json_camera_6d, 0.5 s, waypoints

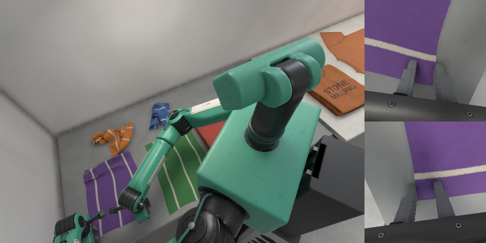R -169 406 894, 8 59 81, -43 -71 56, 26. L -372 486 857, 8 59 81, 42 71 -56, 27. Base. Camera 957, -9 -59 -80
{"right": {"position": [-0.169, 0.406, 0.894], "rotation": [-0.900, 0.391, -0.193, -0.428, -0.710, 0.559], "gripper": 0.026}, "left": {"position": [-0.372, 0.486, 0.857], "rotation": [0.902, -0.387, 0.189, 0.423, 0.711, -0.561], "gripper": 0.027}, "base": [0.000, 0.000, 0.000]}

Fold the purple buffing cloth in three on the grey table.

{"right": {"position": [-0.169, 0.406, 0.897], "rotation": [-0.900, 0.390, -0.193, -0.428, -0.711, 0.559], "gripper": 0.026}, "left": {"position": [-0.372, 0.488, 0.859], "rotation": [0.902, -0.387, 0.190, 0.423, 0.712, -0.560], "gripper": 0.027}, "base": [0.000, 0.000, 0.000]}
